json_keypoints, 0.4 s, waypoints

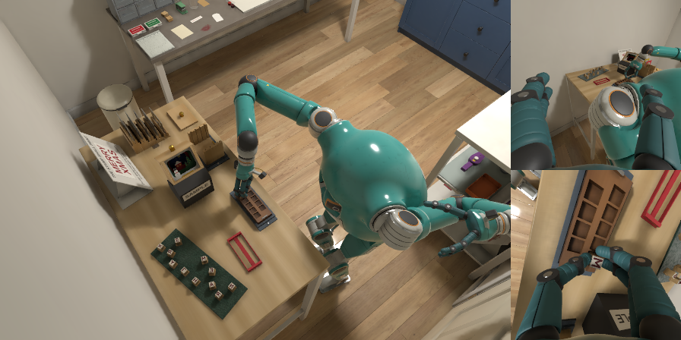R 438 -137 60, 21 27 -94, 69 64 34, 8, tips 0 -14 145, 12 8 144, -12 14 147. L 0 302 311, 94 -32 -9, -32 -95 -2, 126, tips 0 75 145, 12 -74 147, -12 -74 147. Base. Camera 586 529 1245, -16 -53 -84, -94 33 -3
{"right": {"points": [413.0, -170.2, 172.3, 428.5, -146.3, 54.9, 447.9, -128.3, 64.5], "thumb": [0.0, -14.2, 144.9], "index": [11.5, 8.1, 144.3], "middle": [-11.5, 14.1, 146.8]}, "left": {"points": [-113.7, 339.9, 321.4, -23.5, 232.8, 309.6, 23.0, 371.3, 312.0], "thumb": [0.0, 75.1, 145.5], "index": [11.5, -74.1, 146.5], "middle": [-11.5, -74.1, 146.5]}, "base": [0.0, 0.0, 0.000]}

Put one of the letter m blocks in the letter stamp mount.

{"right": {"points": [427.6, -179.2, 167.4, 431.2, -143.1, 52.6, 445.8, -130.8, 58.6], "thumb": [0.0, -7.9, 142.1], "index": [11.5, 7.9, 144.4], "middle": [-11.5, 3.3, 142.9]}, "left": {"points": [-113.6, 340.0, 321.3, -23.5, 232.9, 309.6, 23.0, 371.4, 311.9]}, "base": [0.1, -0.2, 0.000]}
